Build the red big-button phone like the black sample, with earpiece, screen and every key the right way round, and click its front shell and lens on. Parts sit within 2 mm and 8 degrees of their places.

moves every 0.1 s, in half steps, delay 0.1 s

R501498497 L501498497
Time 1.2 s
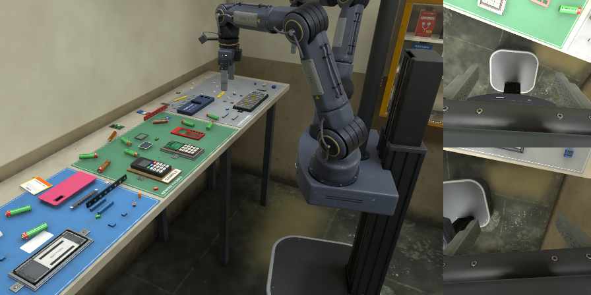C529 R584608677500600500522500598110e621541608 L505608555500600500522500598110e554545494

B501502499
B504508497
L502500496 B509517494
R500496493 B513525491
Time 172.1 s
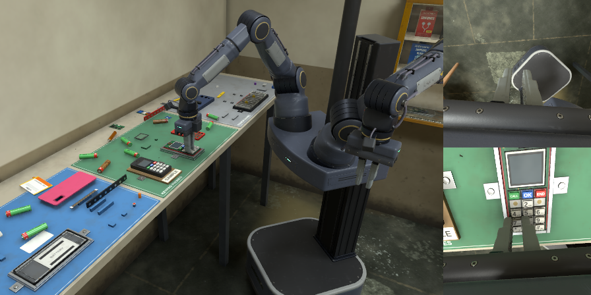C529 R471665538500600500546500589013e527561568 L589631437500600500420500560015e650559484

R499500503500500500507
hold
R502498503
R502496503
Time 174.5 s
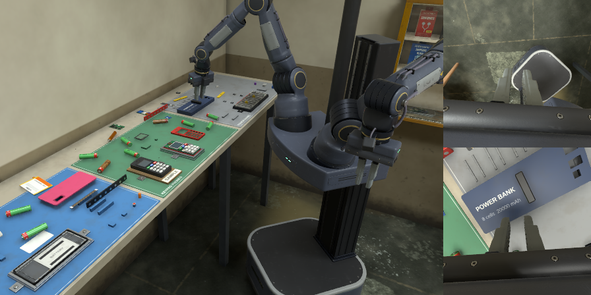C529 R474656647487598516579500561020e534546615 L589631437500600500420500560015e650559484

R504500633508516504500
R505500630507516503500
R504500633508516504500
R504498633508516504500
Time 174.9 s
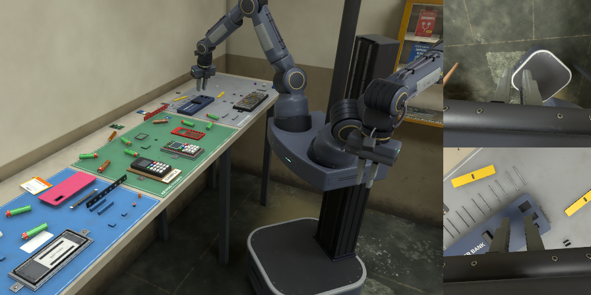C529 R475656675487597523586500551020e529550624 L589631437500600500420500560015e650559484

R505498630508516504500
R504498633508516504500
R503500631508516504500
R503500631508516504500
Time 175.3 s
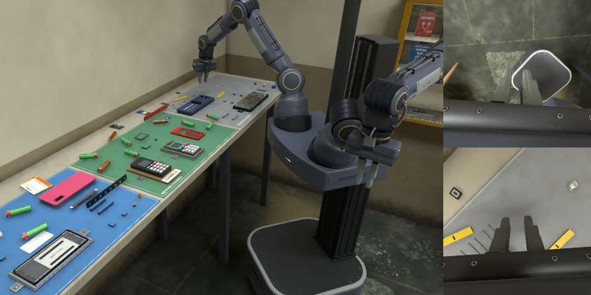C529 R475656704487595529591500541020e522557634 L589631437500600500420500560015e650559484

R504500633508516504500
R504500633509516503500
R505502630508516502500
R504508626507516503500
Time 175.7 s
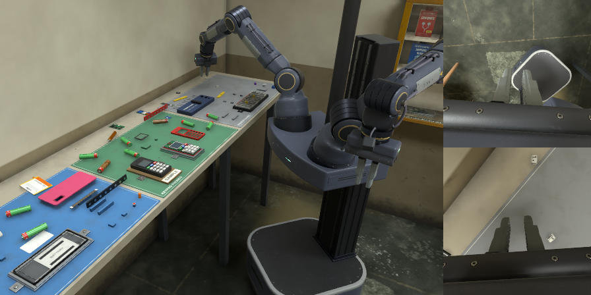C529 R476656732489593536595500530020e516570648 L589631437500600500420500560015e650559484

R504526611507514503500
R502540588507510503500
R501540548
R501532519
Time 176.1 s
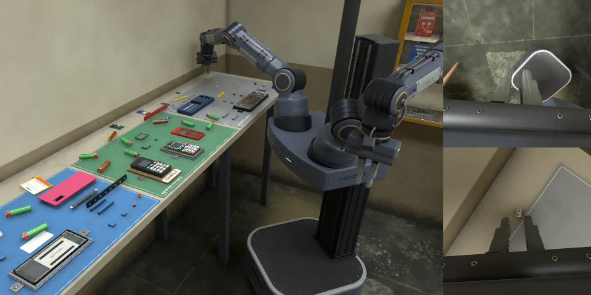C529 R477661756492591541598500520020e514590663 L589631437500600500420500560015e650559484

R499516503
hold
hold
hold
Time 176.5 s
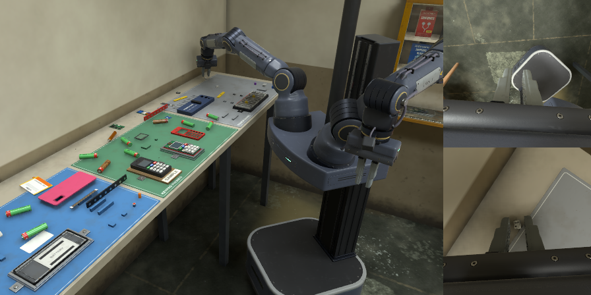C529 R477666758492591541598500520020e514594665 L589631437500600500420500560015e650559484

hold
hold
R501498494
hold
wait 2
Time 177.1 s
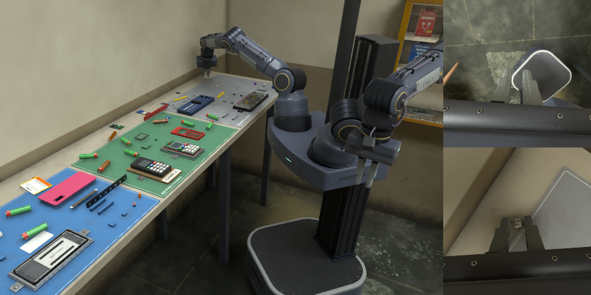C529 R477666758492591542598500520020e514594665 L589631437500600500420500560015e650559484

R501506502500498500500
R501512504500494500500
R501516504
R501512502
hold
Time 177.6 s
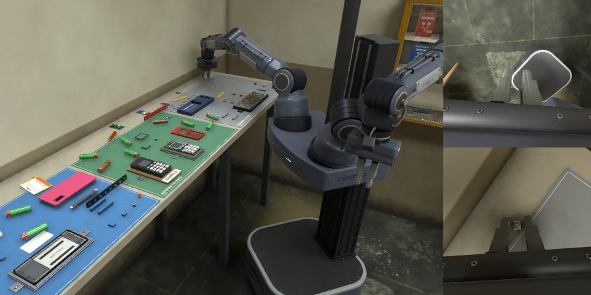C529 R477668759491591541598500522020e514595666 L589631437500600500420500560015e650559484

hold
hold
R501498497500500500489
hold
hold
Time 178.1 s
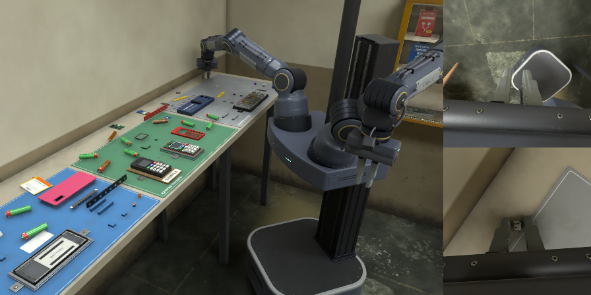C529 R477669759491591541597500522020e514596666 L589631437500600500420500560015e650559484

hold
hold
R500498500500500500497
hold
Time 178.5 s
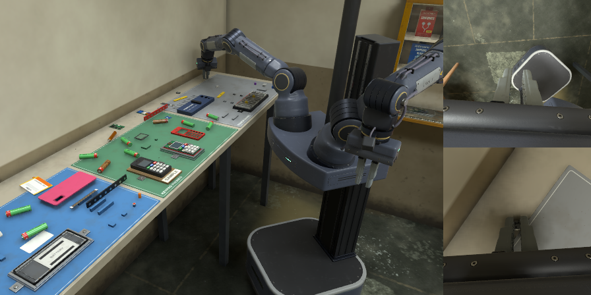C529 R477669758491591541597500522009e514596666 L589631437500600500420500560015e650559484

hold
R502488499
R502470496
R500450476500494500500
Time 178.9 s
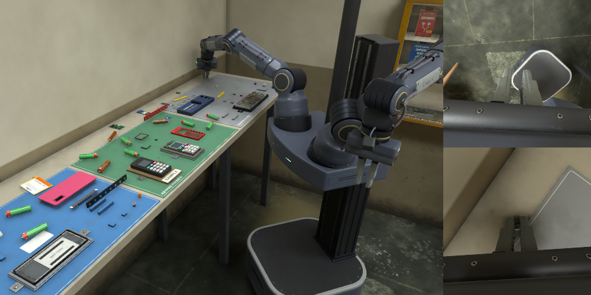C529 R477669759491591541597500522008e514596666 L589631437500600500420500560015e650559484

R498436441500484500500
R496442406500472500500
R495464380500464500500
R495486370500458500500
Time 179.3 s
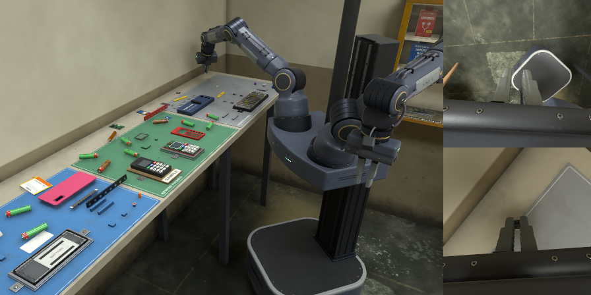C529 R476657747486591540594500533008e516579657 L589631437500600500420500560015e650559484

R498496366499456498500e542414442
R496500364499456498500e545428449
R495502365499456498500
R495500370497458499500
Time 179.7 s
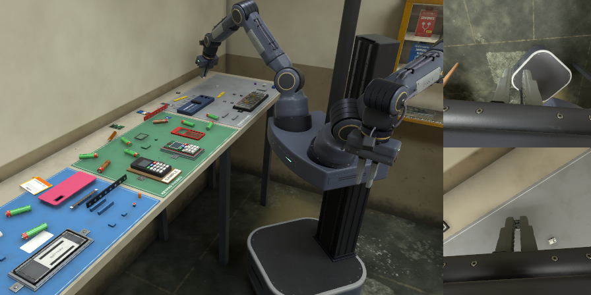C529 R474656719474590534579499561008e525560644 L589631437500600500420500560015e650559484

R494500368497458499500
R496500367500456500500
R495500365500456500500
R493500366497458499500
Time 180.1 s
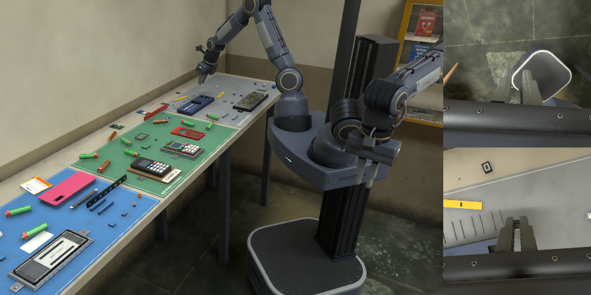C529 R473656691465590524556499583008e536550638 L589631437500600500420500560015e650559484

R493500366497456499500
R494500368500456500500
R495498372500458500500
R493498366499456498500
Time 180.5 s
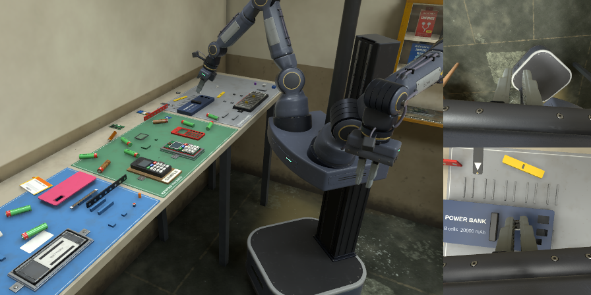C529 R471656663459590512527499596008e544546634 L589631437500600500420500560015e650559484

R494500368499458498500
R493500366498456501500
R494500371498456501500
R495500372499458498500
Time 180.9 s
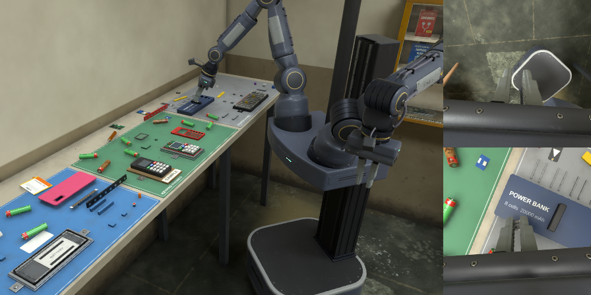C529 R470656634458591498495500600008e546544632 L589631437500600500420500560015e650559484

R494498368499458498500
R493498369500458500500
R494498371498456501500
R495500370498456501500
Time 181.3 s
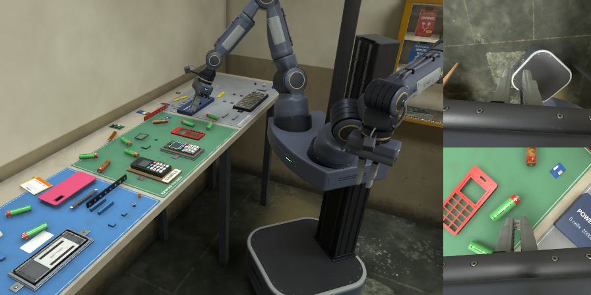C529 R468656606461591485464499593008e542544627 L589631437500600500420500560015e650559484

R495500370500458500500
R494498368500456500500
R493498369497456499500
R494500371497456499500
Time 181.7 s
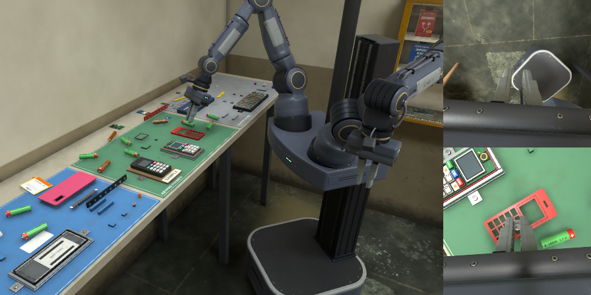C529 R466656578467591474436499577008e533546620 L589631437500600500420500560015e650559484

R495502372500458500500
R495506380500462500500
R495514394498470501500
R496522420498482501500
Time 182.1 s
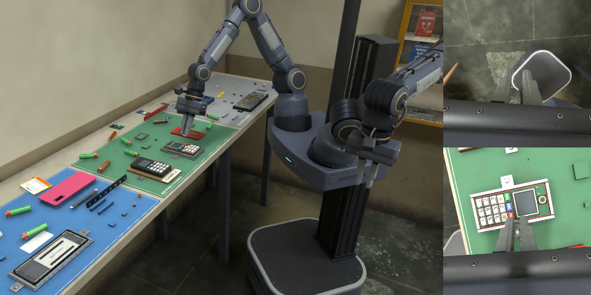C529 R465657551478591465416500554008e522552611 L589631437500600500420500560015e650559484

R499526460498492501500
R500520486
hold
hold
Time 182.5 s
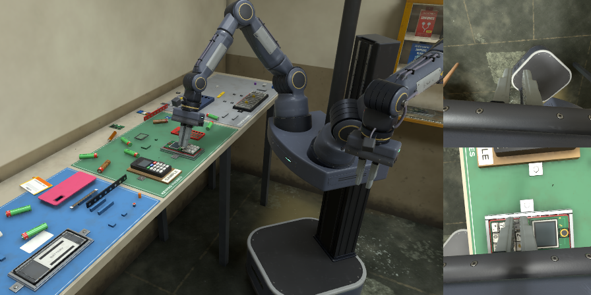C529 R464662539480591463411500546008e516557604 L589631437500600500420500560015e650559484

R502498503
hold
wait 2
R502500506
hold
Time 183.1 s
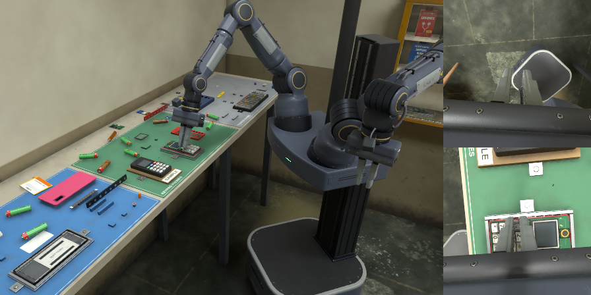C529 R464662539480591463411500546008e516557604 L589631437500600500420500560015e650559484

hold
hold
R502502503492500503500
R502504503487502506500
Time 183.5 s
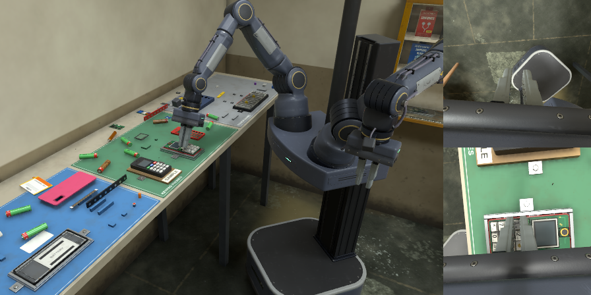C529 R464662539480590462411500546008e516557604 L589631437500600500420500560015e650559484

R501506504489502505500
R501504502
hold
R503500501
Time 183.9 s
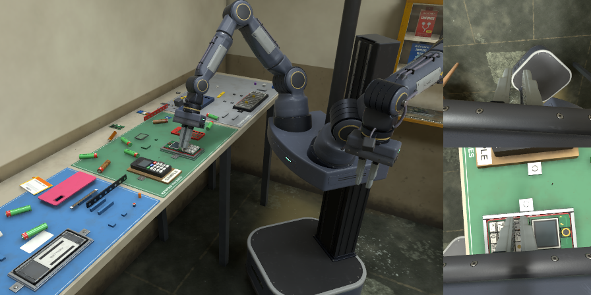C529 R464663540477587457412500547008e515558608 L589631437500600500420500560015e650559484

hold
hold
R501498502500500500511
hold
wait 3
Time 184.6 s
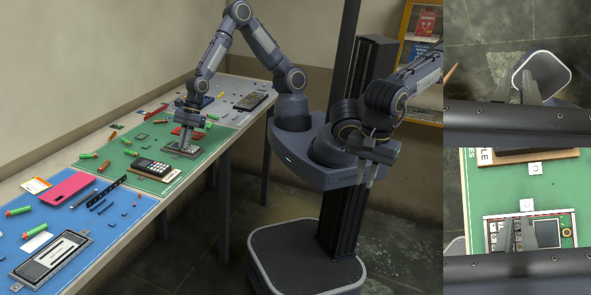C529 R464663540477587457412500547018e515558608 L589631437500600500420500560015e650559484

hold
R502496503
R502482506
R504468517500502500500
R509464552502514499500
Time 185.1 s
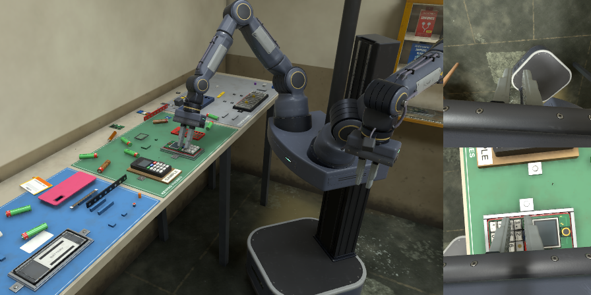C529 R464662540477587457412500547019e515557608 L588631437500600500420500560015e650559484

R516470591505530497500
R519480616507546495500
R521490626508556494500
R522498631507562493500
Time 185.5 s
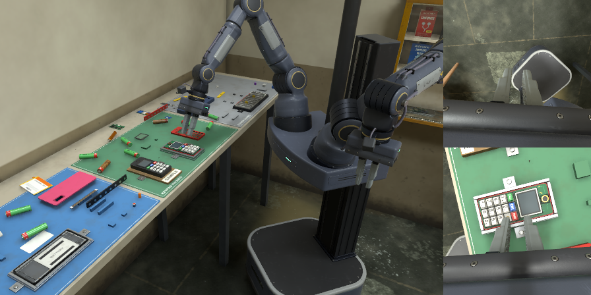C529 R467656556471589465423500564019e527549614 L589631437500600500420500560015e650559484

R522500631507564493500
R520500632506564491500e554478497
R521498629503562491500
R520500632503562491500
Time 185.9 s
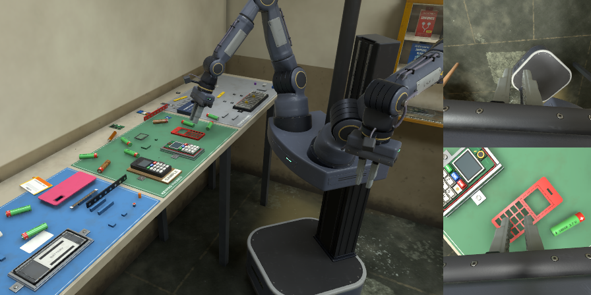C529 R472656583464592483458500591019e540543615 L589631437500600500420500560015e650559484

R520500632503562491500
R521500629502562489500
R520500632502562489500
R518500628500560490500
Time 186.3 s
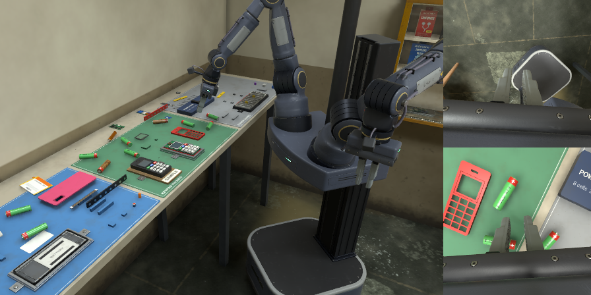C529 R476656611468595500503501600019e546541618 L589631437500600500420500560015e650559484

R520500627499562491500
R520500632499564491500
R521500629496562491500
R520500627496560491500
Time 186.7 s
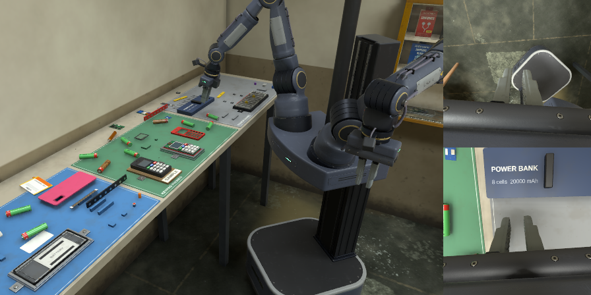C529 R481656638477597512547501588019e546542621 L589631437500600500420500560015e650559484

R521500626494560492500
R521498626494560495500
R521498629494560495500
R521500629492562496500
